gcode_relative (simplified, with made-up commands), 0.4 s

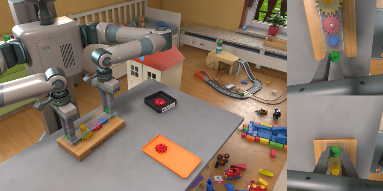R 536 -165 84, 0 0 -100, -100 -6 0, 29. L 489 45 84, 0 0 -100, -97 -25 0, 29. Base. Camera 1262 -381 738, -64 53 -55, 64 77 -1

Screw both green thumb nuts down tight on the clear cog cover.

T1 G91 G1 X-0.8 Y0.9 Z-0.1 A0.0 B0.0 C0.0 S42.7
T2 G91 G1 X-0.4 Y-0.5 Z0.9 A0.0 B0.0 C0.2 S42.7
